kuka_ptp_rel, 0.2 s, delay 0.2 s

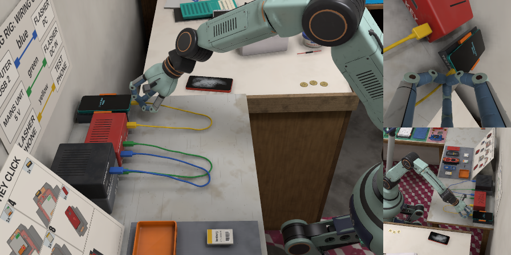R joints 31 19 91 50 25 -4, 623 -279 836, 66 -11 -75, 29 -88 38, 0, tips 0 -9 133, 5 3 131, -9 5 133. Torso joints 35. Camera 497 613 1535, -1 -74 -67, -100 7 -5

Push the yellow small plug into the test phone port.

PTP_REL {A1 0.13, A2 -0.51, A3 0.84, A4 0.74, A5 -0.13, A6 -0.85}
GRIP(4.7)
SET_thumb({thumb_x 0.0, thumb_y -1.9, thumb_z 1.0})
SET_index({index_x 2.0, index_y 1.1, index_z 2.0})
SET_middle({middle_x -1.9, middle_y 1.1, middle_z 2.0})
